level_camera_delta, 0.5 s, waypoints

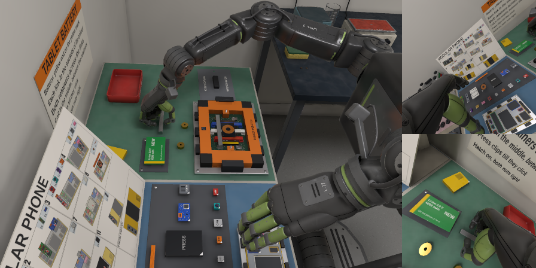R -76 699 690, 26 96 -6, -97 26 0, 12, tips 18 28 107, 18 66 108, 6 43 74, -10 40 65, -21 39 59. L 159 463 245, 0 100 0, 100 0 3, 96, tips 15 12 123, 21 -106 124, 4 -106 125, -13 -107 122, -28 -104 102. Base. Camera 710, 5 73 69, 100 -7 0

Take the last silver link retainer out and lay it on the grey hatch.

R500489501500500500499t500501499i500499499m500500500r500500501l501500499 L500500500500500500500 B500499500
